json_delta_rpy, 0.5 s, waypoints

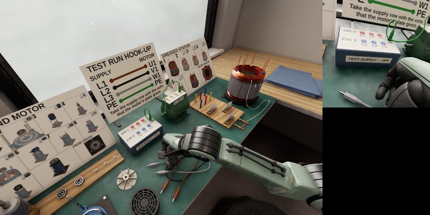R 509 244 830, 7 29 -95, 86 -50 -9, 8, tips 22 37 129, 24 76 130, 8 52 89, -13 49 80. Camera 272 431 1362, 60 -47 -65, -66 -75 -7

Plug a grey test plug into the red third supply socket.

{"arm": {"position": {"x": 27.8, "y": 33.6, "z": -21.3}, "rotation": {"roll": 0.9, "pitch": -0.4, "yaw": -4.3}, "thumb": {"thumb_x": -0.1, "thumb_y": -0.5, "thumb_z": 0.0}, "index": {"index_x": 0.0, "index_y": 0.1, "index_z": 0.0}, "middle": {"middle_x": 0.0, "middle_y": -0.1, "middle_z": 0.0}, "ring": {"ring_x": 0.0, "ring_y": 0.2, "ring_z": -0.3}}}
